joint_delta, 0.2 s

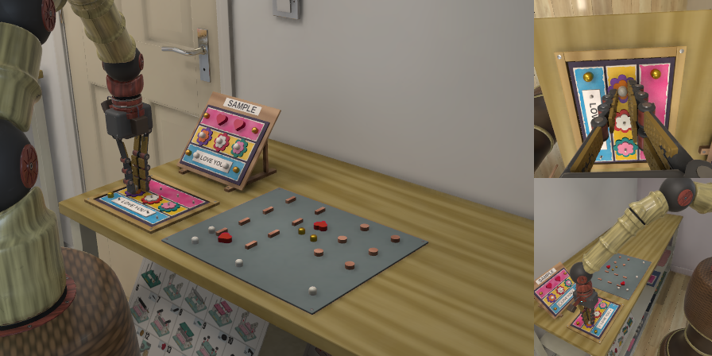R joints -67 45 23 65 0 46 131, 311 662 28, 0 0 -100, 90 45 0, 15. Torso joints 253. Base. Camera 83 -966 716, 29 87 -39, 95 -32 -3

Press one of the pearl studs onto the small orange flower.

R500499501501499498501513 B500500500
